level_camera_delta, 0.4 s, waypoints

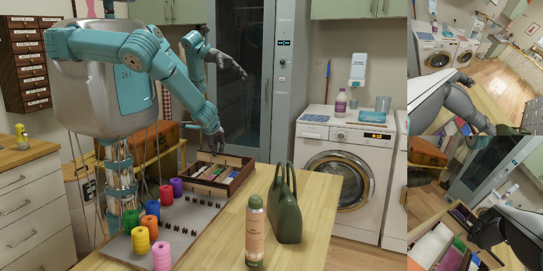R 33 441 1140, 4 99 11, 42 -11 90, 0, tips 16 40 123, 21 53 125, 2 52 124. L 108 157 1251, 34 45 -83, -79 -35 -51, 96, tips 15 12 123, 21 -106 124, 4 -106 125. Base. Camera 551, -1 31 95, 100 2 0

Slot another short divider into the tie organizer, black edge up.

R500507499508493498500t505529484i498480489m503490494 L500500500 B500500500
